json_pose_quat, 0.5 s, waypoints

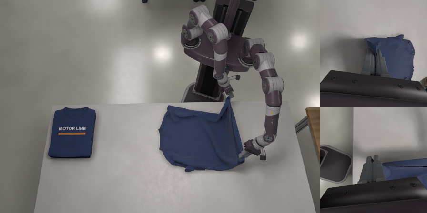R 252 171 184, 5 54 -84, 78 51 37, 4. L 621 333 180, 45 -35 -82, 10 -90 43, 7. Base. Camera 1175 46 1732, -40 -16 -90, -36 93 -1
{"right": {"position": [0.252, 0.171, 0.184], "rotation": [0.102, -0.419, -0.862, -0.266], "gripper": 0.004}, "left": {"position": [0.621, 0.333, 0.180], "rotation": [0.205, 0.950, 0.097, 0.216], "gripper": 0.007}, "base": [0.000, 0.000, 0.000]}

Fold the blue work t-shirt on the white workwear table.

{"right": {"position": [0.237, 0.215, 0.120], "rotation": [0.158, -0.456, -0.838, -0.254], "gripper": 0.003}, "left": {"position": [0.607, 0.378, 0.123], "rotation": [0.169, 0.954, 0.101, 0.225], "gripper": 0.003}}
